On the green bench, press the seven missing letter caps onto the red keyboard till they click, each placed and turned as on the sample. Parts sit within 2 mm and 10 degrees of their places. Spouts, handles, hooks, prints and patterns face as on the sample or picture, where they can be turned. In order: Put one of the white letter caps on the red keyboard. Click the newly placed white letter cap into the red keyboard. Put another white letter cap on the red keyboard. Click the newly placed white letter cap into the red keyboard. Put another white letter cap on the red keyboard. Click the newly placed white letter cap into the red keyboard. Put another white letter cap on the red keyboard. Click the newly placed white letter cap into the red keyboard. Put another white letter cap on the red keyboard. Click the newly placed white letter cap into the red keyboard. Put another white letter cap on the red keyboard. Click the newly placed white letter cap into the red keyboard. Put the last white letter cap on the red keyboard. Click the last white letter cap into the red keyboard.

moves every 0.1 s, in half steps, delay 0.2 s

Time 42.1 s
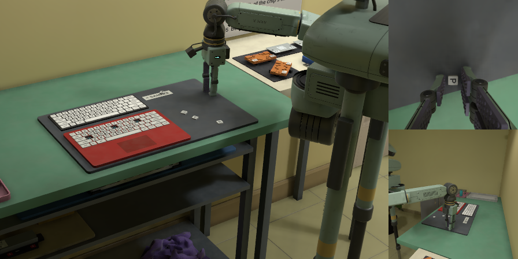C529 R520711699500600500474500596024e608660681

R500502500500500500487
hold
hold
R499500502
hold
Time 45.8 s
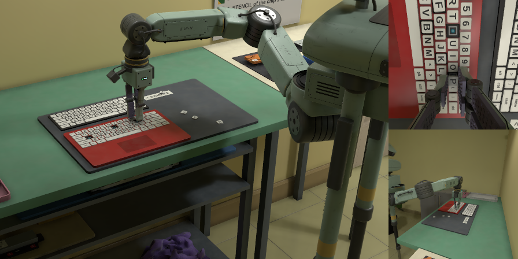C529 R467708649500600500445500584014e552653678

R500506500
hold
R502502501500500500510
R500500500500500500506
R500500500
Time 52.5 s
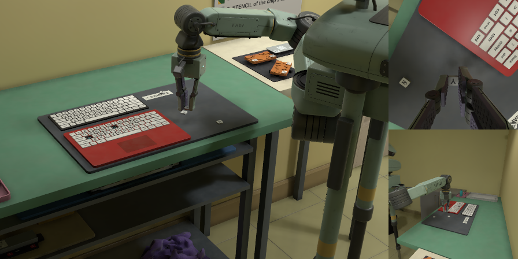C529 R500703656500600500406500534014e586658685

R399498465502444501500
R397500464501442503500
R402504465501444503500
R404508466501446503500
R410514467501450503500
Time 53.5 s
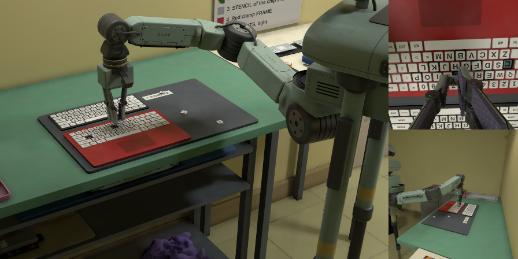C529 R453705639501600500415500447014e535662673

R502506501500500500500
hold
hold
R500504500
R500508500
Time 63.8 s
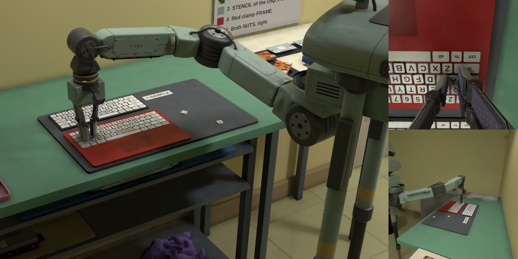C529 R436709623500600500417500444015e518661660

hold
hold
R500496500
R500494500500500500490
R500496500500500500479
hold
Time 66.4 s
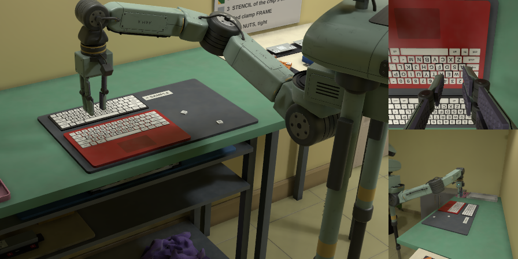C529 R443688626499600500417499444032e522652660

R545464519
R534480514
R520492510
R510498504
hold
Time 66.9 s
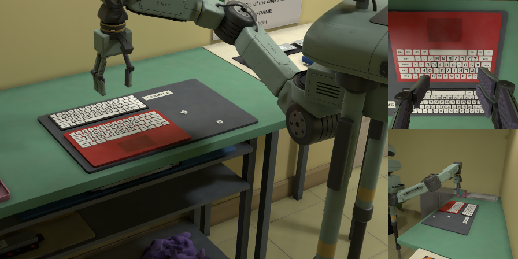C529 R454677630499600500417499444070e532646665

hold
hold
hold
hold
hold
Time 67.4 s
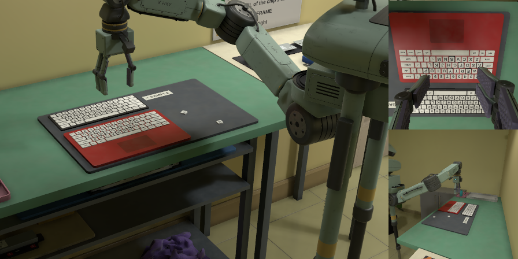C529 R455677631500600500417500444070e533646665

hold
hold
hold
hold
hold
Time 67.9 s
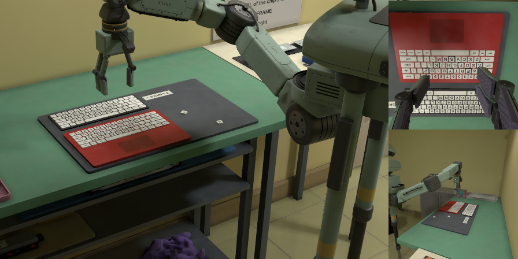C529 R455677631500600500417500444070e533646665

done
